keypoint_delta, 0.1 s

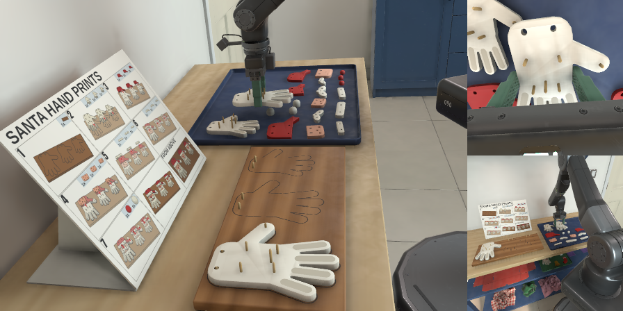R 25 441 1182, 0 100 0, 17 0 99, 73. Base. Camera 497, -5 46 89, 99 10 0

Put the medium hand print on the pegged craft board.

R500496445500499503500501493 B500500500
